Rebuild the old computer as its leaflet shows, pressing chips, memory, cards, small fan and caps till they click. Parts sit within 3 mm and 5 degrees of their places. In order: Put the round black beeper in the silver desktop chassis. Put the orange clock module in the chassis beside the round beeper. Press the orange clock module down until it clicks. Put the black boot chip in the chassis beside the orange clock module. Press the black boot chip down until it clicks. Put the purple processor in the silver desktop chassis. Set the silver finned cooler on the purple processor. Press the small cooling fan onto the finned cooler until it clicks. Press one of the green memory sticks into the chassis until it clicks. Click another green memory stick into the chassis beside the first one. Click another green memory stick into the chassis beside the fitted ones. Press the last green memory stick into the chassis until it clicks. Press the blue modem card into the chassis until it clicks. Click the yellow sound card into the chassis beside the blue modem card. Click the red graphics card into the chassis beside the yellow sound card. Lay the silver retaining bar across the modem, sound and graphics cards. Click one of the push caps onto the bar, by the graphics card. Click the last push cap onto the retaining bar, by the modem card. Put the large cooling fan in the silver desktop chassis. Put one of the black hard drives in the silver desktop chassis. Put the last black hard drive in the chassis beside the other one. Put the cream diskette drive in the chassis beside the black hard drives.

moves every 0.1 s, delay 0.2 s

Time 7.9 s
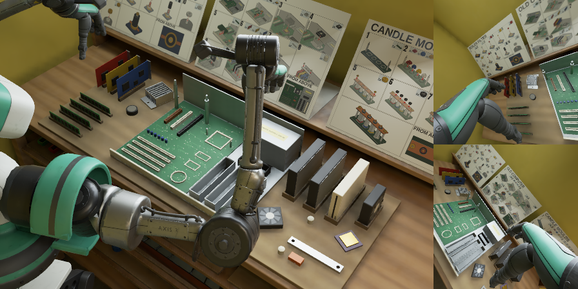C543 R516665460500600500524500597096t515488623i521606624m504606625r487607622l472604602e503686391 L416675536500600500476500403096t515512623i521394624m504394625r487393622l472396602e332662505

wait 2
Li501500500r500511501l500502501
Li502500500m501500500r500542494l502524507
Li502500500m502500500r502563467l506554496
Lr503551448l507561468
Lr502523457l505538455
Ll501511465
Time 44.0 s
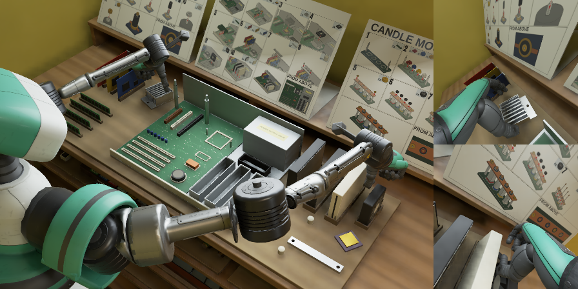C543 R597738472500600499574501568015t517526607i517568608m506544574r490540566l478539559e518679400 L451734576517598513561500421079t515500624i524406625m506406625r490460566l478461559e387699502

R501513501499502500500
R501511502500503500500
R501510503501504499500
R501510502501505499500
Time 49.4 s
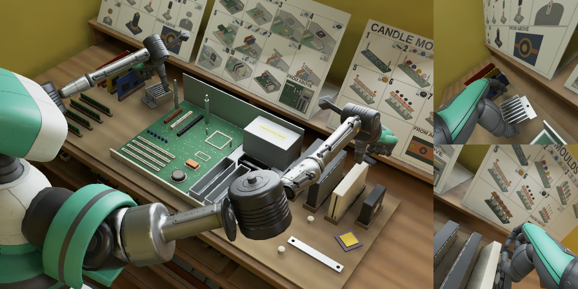C543 R588720475500600500573500568004t517533607i518558608m506545562r490543556l478542550e516668394 L451734577517598513561500421079t515500624i524406625m506406625r490460566l478461559e387699502

R445503518500497501500
R444504519500497501500e495487497
R444506519
R444507518499497501500
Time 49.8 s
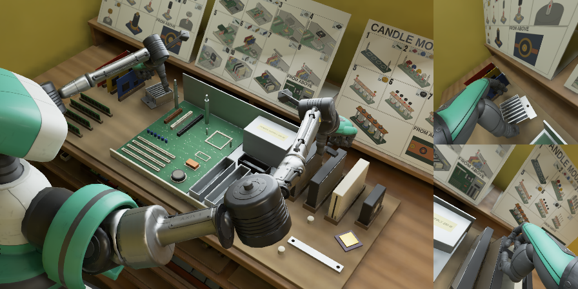C543 R563720483500600500570500571004t517533607i518558608m506545562r490543556l478542550e514663387 L451734577517598513561500421079t515500624i524406625m506406625r490460566l478461559e387699502

R445509518499497501500
R446509518500497501500
R446511518
R445512518500498500500
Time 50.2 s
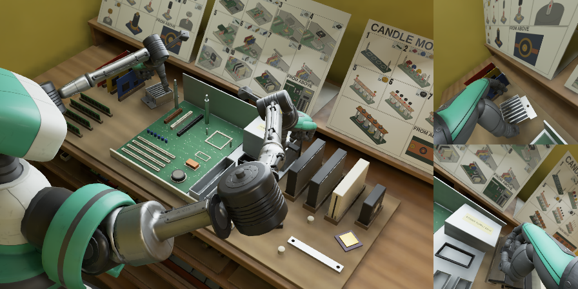C543 R540723490500600499568501574004t517533607i518558608m506545562r490543556l478542550e512658388 L451734577517598513561500421079t515500624i524406625m506406625r490460566l478461559e387699502

R445513518500497500500
R446514518500497500500
R447516517500497501500e497502525
R447517518e503514526
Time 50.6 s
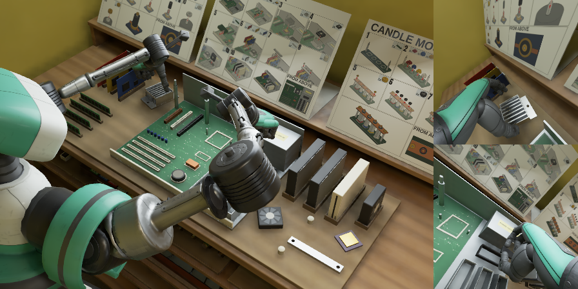C543 R521727496500600499566501576004t517533607i518558608m506545562r490543556l478542550e509653396 L451734577517598513561500421079t515500624i524406625m506406625r490460566l478461559e387699502

R449521517501498501500e505521528
R451522517501497501500e502519530
R458523514e500519529
R467522510
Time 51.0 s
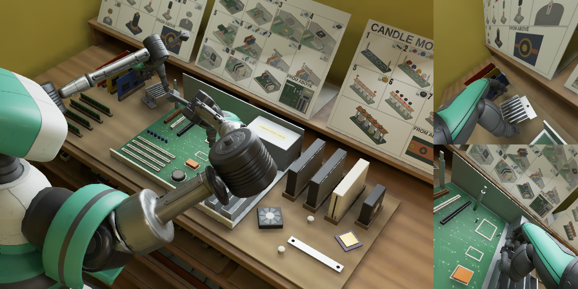C543 R497736504499600499563501578004t517533607i518558608m506545562r490543556l478542550e508656407 L451733577517598513561500421079t515500624i524406625m506406625r490460566l478461559e387699502

R480520506500499500500
R490514503
R496509501
R499504500
